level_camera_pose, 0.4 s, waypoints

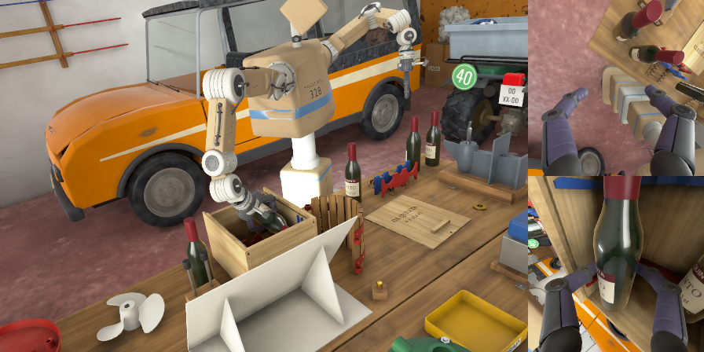R -70 604 994, 38 76 52, -67 62 -42, 50, tips 0 -33 145, 0 34 146. L 561 438 1598, -4 98 -21, -35 -21 -91, 86, tips 0 52 146, 0 -51 147. Base. Camera 730, -6 42 91, 99 14 0
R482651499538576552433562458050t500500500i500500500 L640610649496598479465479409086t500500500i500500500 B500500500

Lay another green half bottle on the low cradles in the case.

R484663499538577552433561458035t500534487i500450476 L640610650496598479465479409086i500499500
